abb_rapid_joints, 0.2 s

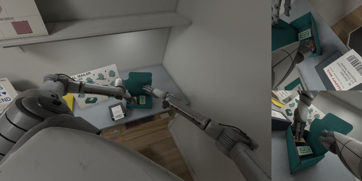R joints 48 17 -73 76 64 -20 -15, 609 148 104, 10 33 -94, 27 90 34, 39, tips 30 105 101, 29 155 104, 4 166 110, -19 156 106. L joints 25 61 -63 109 48 -59 15, 459 345 69, -34 32 -89, -67 59 46, 40, tips 31 -105 101, 29 -155 104, 5 -167 108, -18 -153 110. Torso joints 926. Base. Head 28 52. Camera 120 38 818, 54 29 -79, 47 -88 0
T_ROB_R: MoveAbsJ [47.6,16.7,-73.3,75.7,64.3,-20.1,-15.3], vmax, fine, tool0;
T_ROB_R: g_MoveTo 39.4;
T_ROB_R: Set_thumb [30.5,104.8,100.8];
T_ROB_R: Set_index [28.9,154.8,104.4];
T_ROB_R: Set_middle [4.4,166.1,109.9];
T_ROB_R: Set_ring [-18.5,156.3,105.6];
T_ROB_L: MoveAbsJ [25.4,61.0,-63.4,109.4,48.1,-59.2,15.0], vmax, fine, tool0;
T_ROB_L: g_MoveTo 39.9;
T_ROB_L: Set_thumb [30.5,-104.9,100.8];
T_ROB_L: Set_index [28.6,-155.0,104.4];
T_ROB_L: Set_middle [5.2,-167.0,108.4];
T_ROB_L: Set_ring [-18.4,-152.9,109.9];
Set_torso [926.1];
Set_base [0.0,0.0,0.0];
Set_head [28.2,51.7];

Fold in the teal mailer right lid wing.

T_ROB_R: MoveAbsJ [40.9,20.2,-70.6,84.8,52.7,-23.6,-8.8], vmax, fine, tool0;
T_ROB_R: g_MoveTo 39.7;
T_ROB_R: Set_thumb [30.2,104.8,100.9];
T_ROB_R: Set_index [29.6,154.7,104.1];
T_ROB_R: Set_middle [4.3,166.0,110.1];
T_ROB_R: Set_ring [-19.4,157.0,105.0];
T_ROB_L: MoveAbsJ [27.8,58.9,-65.4,106.7,51.0,-63.8,14.1], vmax, fine, tool0;
T_ROB_L: g_MoveTo 24.8;
T_ROB_L: Set_thumb [30.1,-105.1,101.0];
T_ROB_L: Set_index [29.4,-155.1,104.4];
T_ROB_L: Set_middle [6.9,-153.1,122.3];
T_ROB_L: Set_ring [-18.8,-156.2,105.5];
Set_torso [925.1];
Set_base [0.1,0.0,0.0];
Set_head [28.1,51.7];
